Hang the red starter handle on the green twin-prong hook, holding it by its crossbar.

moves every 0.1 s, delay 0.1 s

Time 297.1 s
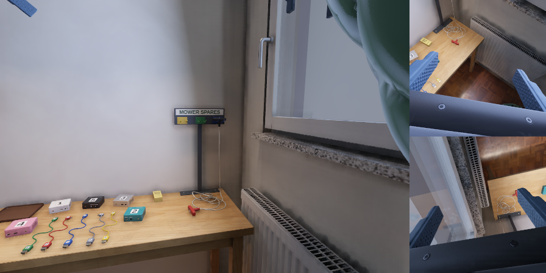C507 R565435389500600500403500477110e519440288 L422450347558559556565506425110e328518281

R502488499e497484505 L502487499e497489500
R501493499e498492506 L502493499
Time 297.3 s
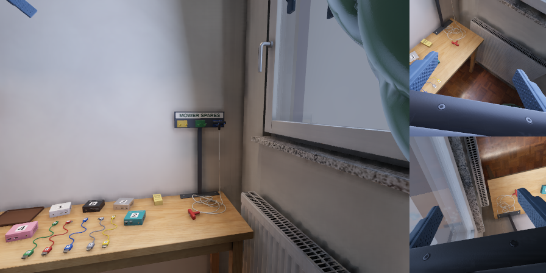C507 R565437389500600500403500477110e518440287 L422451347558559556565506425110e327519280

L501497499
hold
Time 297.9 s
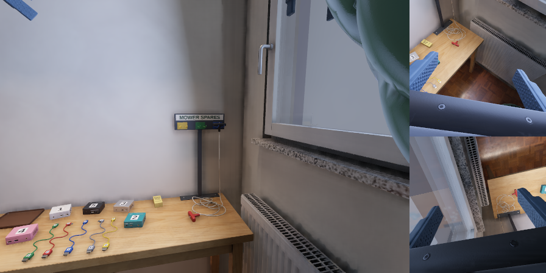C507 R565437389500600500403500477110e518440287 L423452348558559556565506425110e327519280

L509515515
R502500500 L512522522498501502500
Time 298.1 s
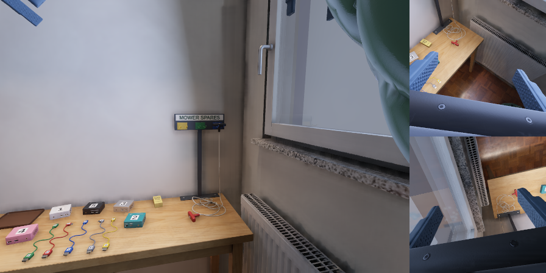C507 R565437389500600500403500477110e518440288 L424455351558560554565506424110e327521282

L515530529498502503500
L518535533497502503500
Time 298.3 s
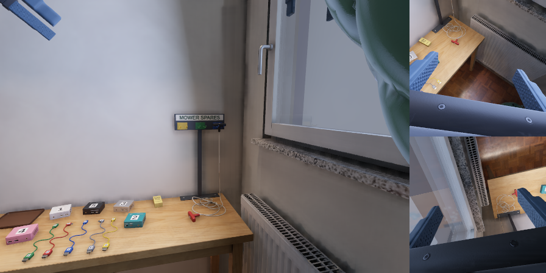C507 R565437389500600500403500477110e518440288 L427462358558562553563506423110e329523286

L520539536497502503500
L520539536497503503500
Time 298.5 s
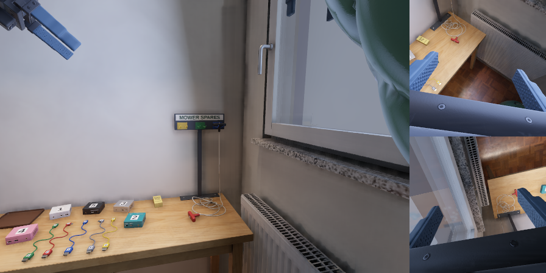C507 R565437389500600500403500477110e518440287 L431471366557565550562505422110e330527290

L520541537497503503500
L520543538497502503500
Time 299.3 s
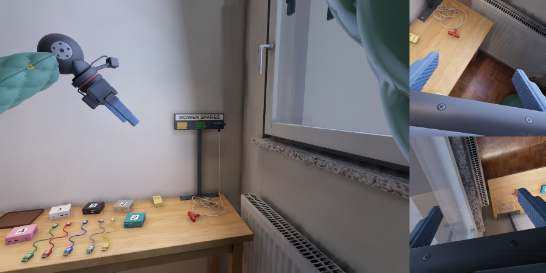C507 R565437388500600500403500477110e518440287 L447510399555575538555502417101e342541309

L519544534498503503500
L519544534498502503500
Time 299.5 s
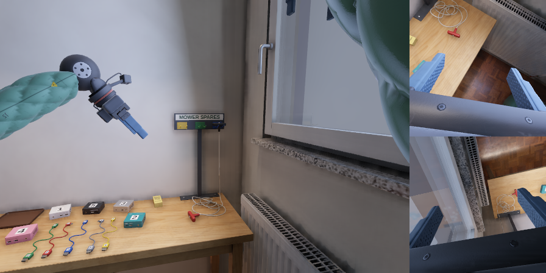C507 R565437388500600500403500477110e517440286 L451520407554577535553502415092e345545314

L519543533498502503500
L518544533498503503500
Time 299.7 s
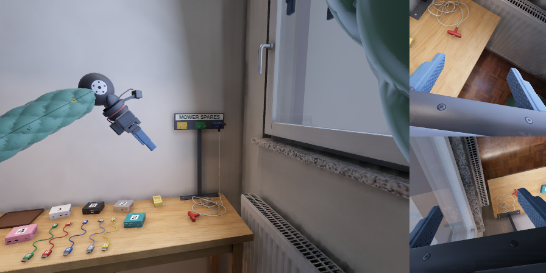C507 R565437388500600500403500477110e517440286 L455530414553578533551502414092e349548318

L519545534498503503500
L519545533498502503500
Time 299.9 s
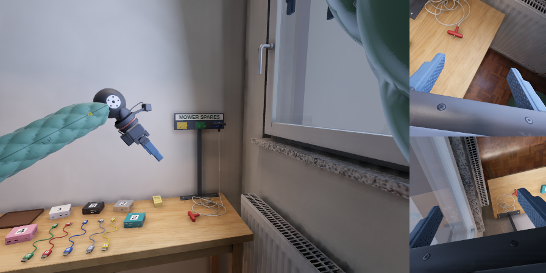C507 R565437388500600500403500477110e517440286 L458541422552580530549501413092e354552323

L519545532498502502500
L519547532498502502500
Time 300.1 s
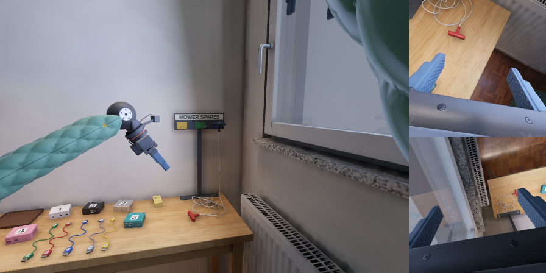C507 R565437388500600500403500477110e517440286 L462551430551582527547500412092e359556327

L518546531499502502500
L518546531500503502500
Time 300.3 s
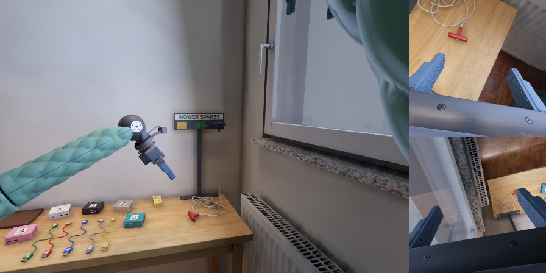C507 R565437388500600500403500477110e517440286 L466561437550583525546499411092e365560331

L518548531500503502500
L518546530500502502500
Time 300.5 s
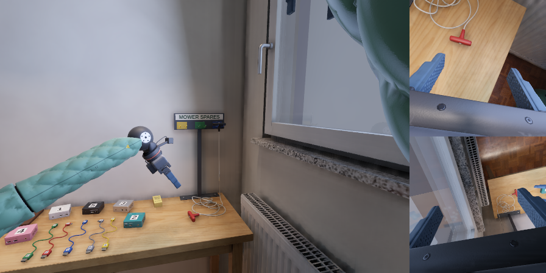C507 R565437388500600500403500477110e517440286 L470572444550583524543500410092e371565335

L518546529500502502500
L517543528500502502500
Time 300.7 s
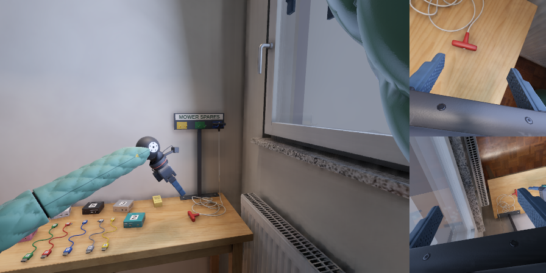C507 R565437388500600500403500477110e517440286 L474583450549584522542500409092e377569338

L513537523
L511529518
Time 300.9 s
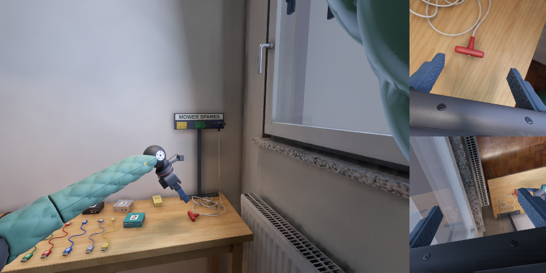C508 R565437388500600500403500477110e517440285 L477592456548585521541500409092e383572340

L507519512501501500500
L505511507
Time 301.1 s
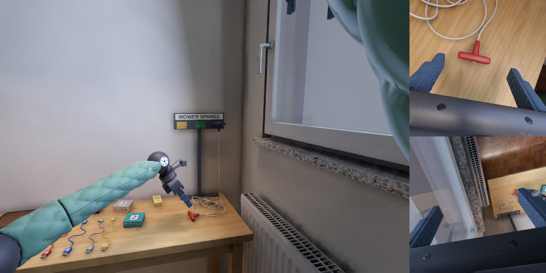C508 R565437388500600500403500477110e517440285 L479597459549585521540500408092e386574342

L502504503
hold
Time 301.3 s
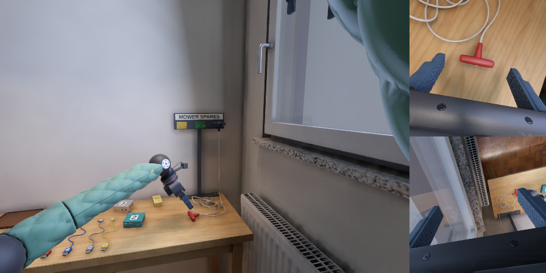C508 R565437388500600500403500477110e517440285 L479599460549585521540500408092e387575342

hold
hold
hold
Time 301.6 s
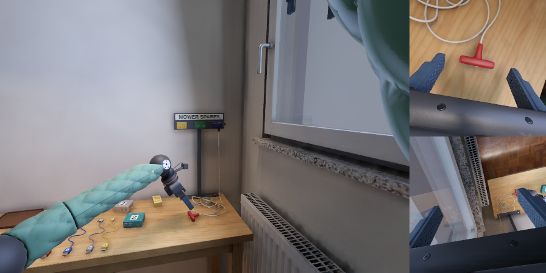C507 R565437388500600500403500477110e517440286 L479599460549585521540500408092e387575342

hold
L499497498
L499496498
L500497498
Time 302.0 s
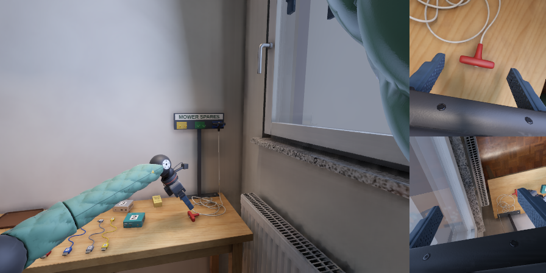C508 R565437388500600500403500477110e517440286 L479599460549585521540500408092e387575342

hold
hold
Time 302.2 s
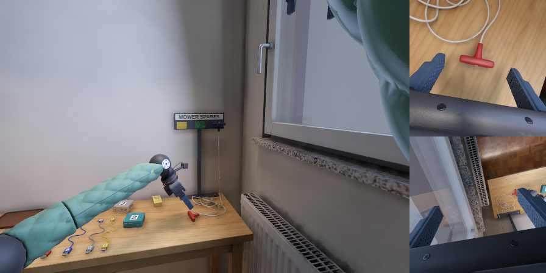C507 R565437388500600500403500477110e517440286 L479598460549585521540500408092e387575342

L501503499
L502509499
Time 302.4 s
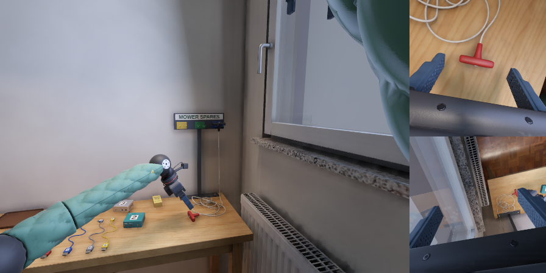C507 R565437388500600500403500477110e517440286 L479599460549585522540500408092e387575342

L504518499
L506524500
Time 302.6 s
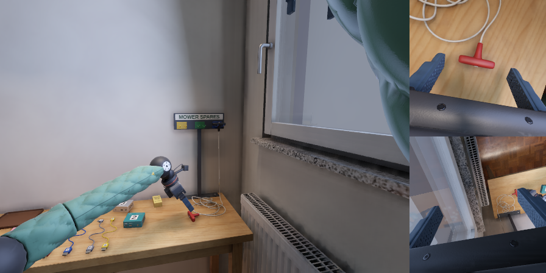C507 R565437388500600500403500477110e517440286 L480603460549585521540500408092e387577342

L507526500
L507523501500500500500
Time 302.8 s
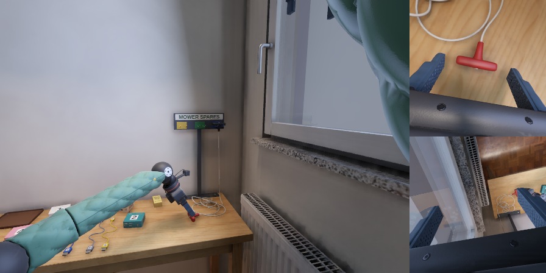C508 R565437388500600500403500477110e517440286 L482609460549585521540500408092e388580342

L505518501
L504511501
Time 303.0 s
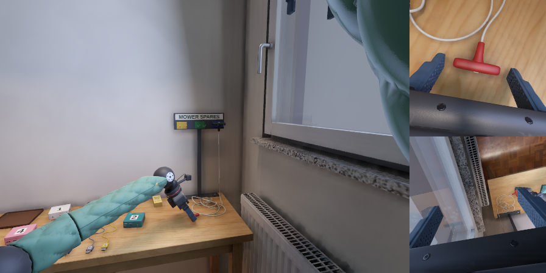C508 R565437388500600500403500477110e517440285 L483614461549585521540500408092e390582342

L502504500
L501501499
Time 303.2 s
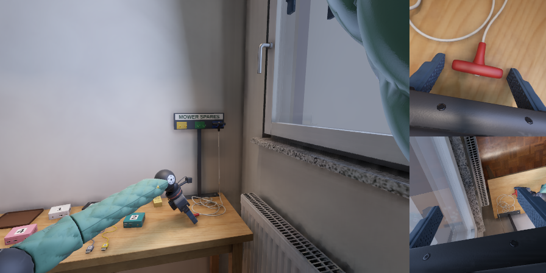C508 R565437388500600500403500477110e517440285 L484616461549585521540500408092e390583342

hold
L500499499500500500460
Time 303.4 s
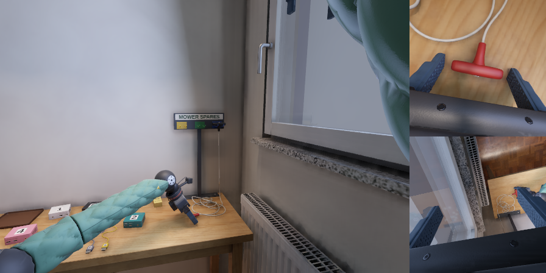C507 R565437388500600500403500477110e517440286 L484616461549585521540500408092e390583342

L500498499500500500460
L500498499500500500460
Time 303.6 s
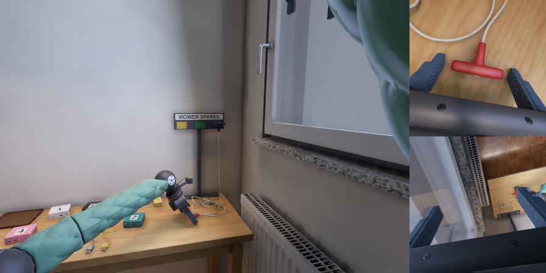C507 R565437388500600500403500477110e517440286 L484616461549585521540500408075e390583343

L500498499500500500460
L500498499500500500490
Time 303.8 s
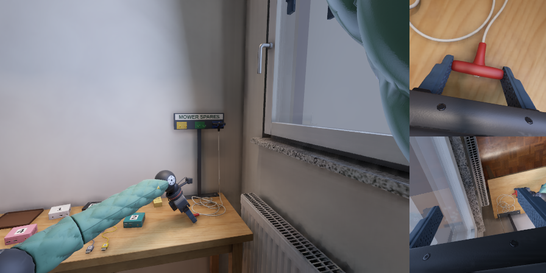C508 R565437388500600500403500477110e517440286 L484616461549585521540500408069e391583342

L500498499500500500490
L500498499500500500490
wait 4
L500494498
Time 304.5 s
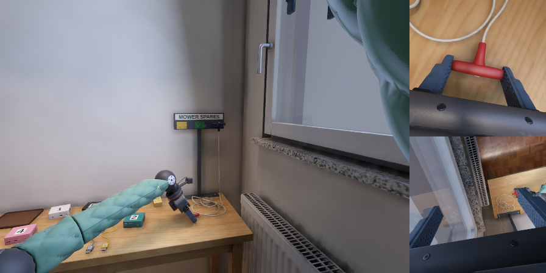C508 R565437388500600500403500477110e517440286 L484616461549585521540500408069e391583343

L500489499
L500481500502501501500
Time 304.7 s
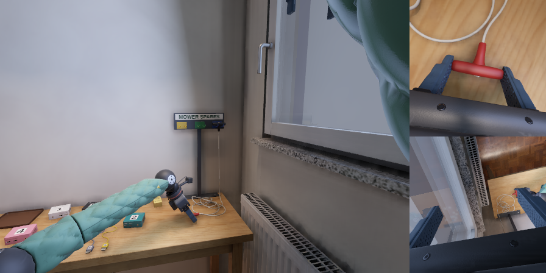C508 R565437388500600500403500477110e517440286 L484614461549585521540500408069e391582343

L501474501504503503500
L502465503507506507500
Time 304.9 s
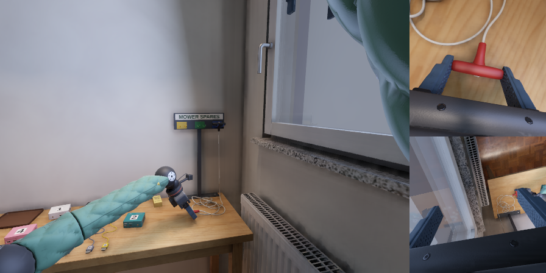C508 R565437388500600500403500477110e517440285 L484609461547585522538503407069e391579343

L504457506511509511500
L506450509515513516500
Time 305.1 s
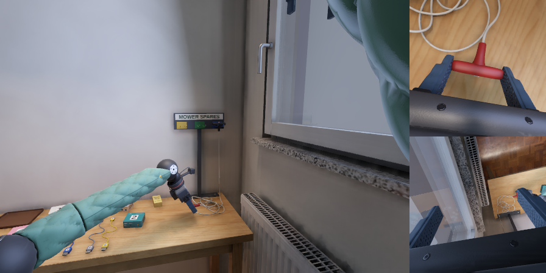C508 R565437388500600500403500477110e517440285 L485600463542587526531513406069e393572344

L507445512519517521500
L507442513521521524500
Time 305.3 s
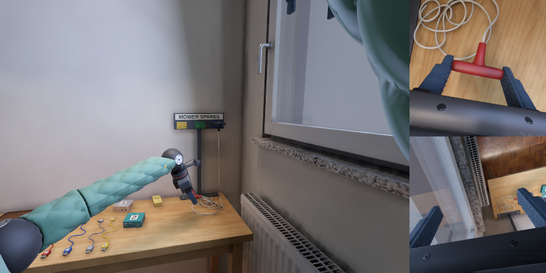C508 R565437388500600500403500477110e517440285 L486588466532588534515530406069e396562346

L508440514522523527500
L507441515522522529500
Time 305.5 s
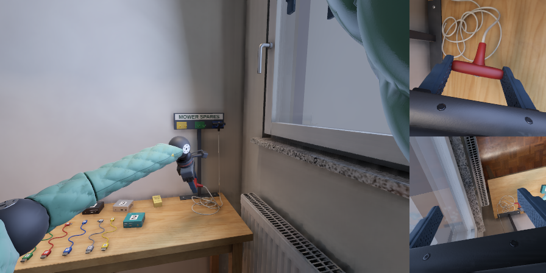C508 R565437388500600500403500477110e517440286 L488576469521588543491546412069e400551347

L508439515521523530500
L508438515520522531500
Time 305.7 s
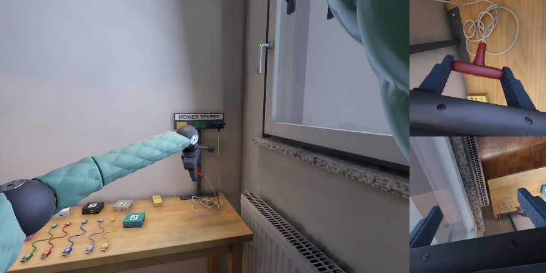C508 R565437388500600500403500477110e517440286 L489563473510583554464554424069e405540347

L509437515519521532500
L509437515518520533500
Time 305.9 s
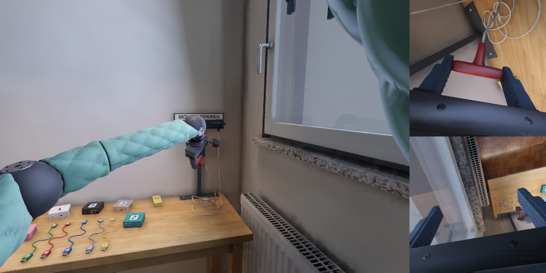C508 R565437388500600500403500477110e517440286 L492549477500576565439552440069e411530346

L508438514517518534500
R498498498 L508439513516515533500
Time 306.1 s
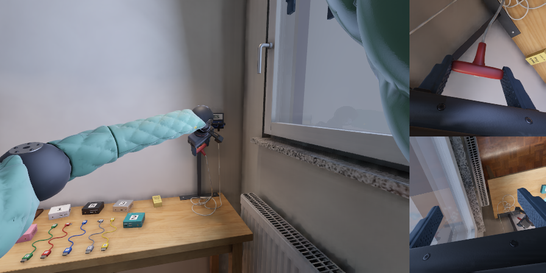C507 R565437388500600500403500477110e516440286 L494536480492566575419540456069e417521344

L508442512514512531500
L507448510512510528500
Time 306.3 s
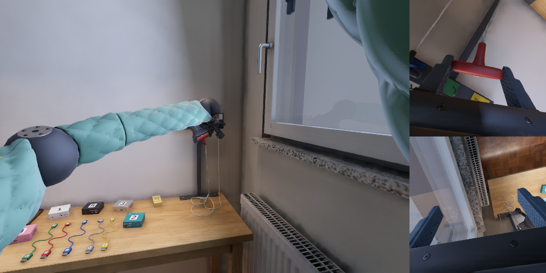C507 R565437388500600500403500477110e516440286 L495523484484555582408523467069e423513342

L506459507510507523500
L503471505507505516500
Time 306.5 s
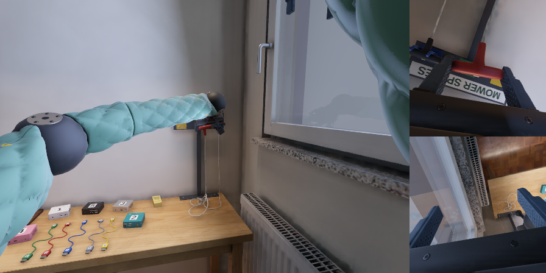C507 R565437388500600500403500477110e516440286 L497514485480546587404508474069e428509341

L502481503505503510500
L499490500
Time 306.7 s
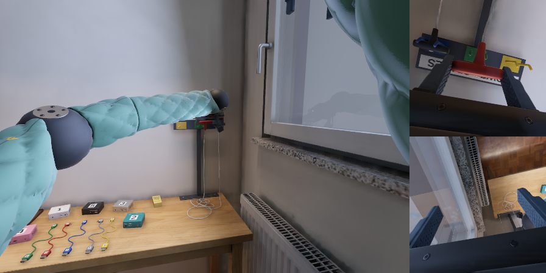C507 R565437388500600500403500477110e516440286 L497510487479541589403501477069e430507340

L499496499501500501500
hold
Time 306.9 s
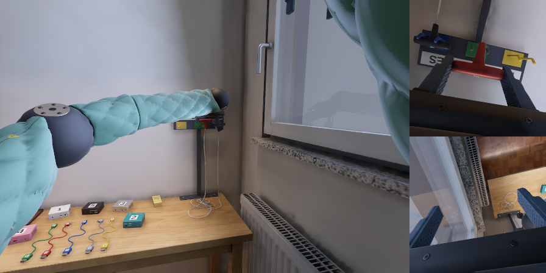C507 R565437388500600500403500477110e516440286 L497509487478540589403500477069e430507340

hold
hold
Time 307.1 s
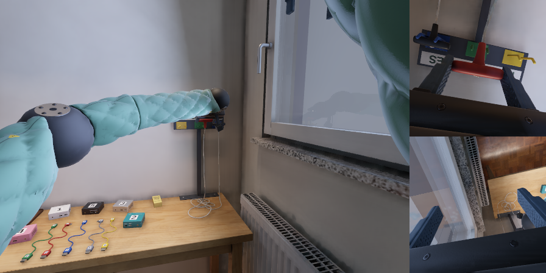C507 R565437388500600500403500477110e516440286 L497509487478540589403500477069e430507340

hold
hold
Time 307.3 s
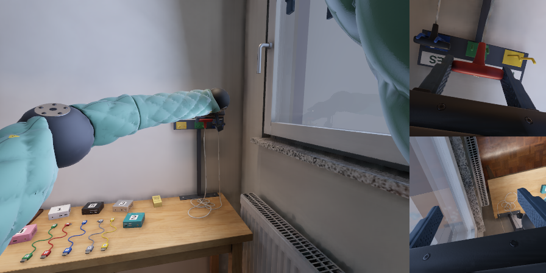C507 R565437388500600500403500477110e516440286 L498509487478540589403500477069e430507340

L498498497
hold
